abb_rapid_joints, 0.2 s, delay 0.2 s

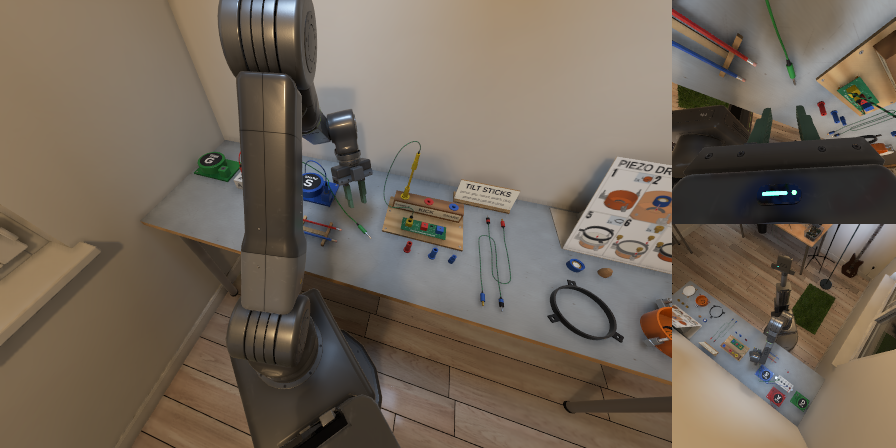R joints 38 41 88 -16 75 -27, 316 -354 138, -47 3 -88, -5 -100 -1, 34. Torso joints 455. Base. Head -30 52. Camera -104 -39 690, 54 -30 -79, -50 -87 0
MoveAbsJ [37.9,41.4,88.2,-15.9,74.6,-27.3], vmax, fine, tool0;
g_MoveTo 34.5;
Set_torso [455.1];
Set_base [0.0,0.0,0.0];
Set_head [-29.7,51.9];

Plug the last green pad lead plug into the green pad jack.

MoveAbsJ [37.3,52.3,90.1,-26.6,69.7,-26.0], vmax, fine, tool0;
Set_base [0.0,-0.1,0.0];
